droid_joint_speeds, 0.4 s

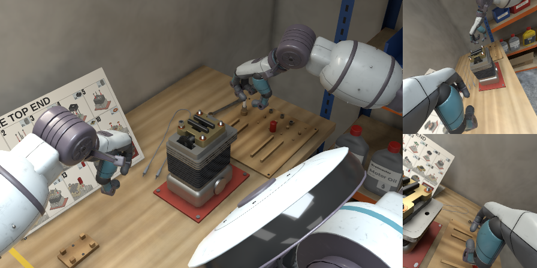R joints 28 88 26 117 79 -75 29, 636 -513 1004, 1 0 -100, 100 -4 1, 10, tips 24 36 133, 26 80 135, 9 54 93. L joints 133 39 -76 119 91 -69 23, 617 -43 1047, 1 0 -100, -49 87 0, 12, tips 24 -35 134, 26 -81 136, 9 -54 93. Torso joints 288. Base. Camera -30 323 1786, 55 -53 -65, -70 -71 -1

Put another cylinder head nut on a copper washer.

[-0.15, -0.43, 0.30, -0.32, -0.01, -0.12, -0.84, 0.91, 0.000, 0.000, 0.000, 0.000, 0.000, 0.000, 0.000, 0.000, 0.000, 0.00, 0.00, 0.00, 0.00, 0.00, 0.00, 0.00, 0.90, 0.000, 0.000, 0.000, 0.000, 0.000, 0.000, 0.000, 0.000, 0.000, 0.001, 0.000, 0.000, 0.000]
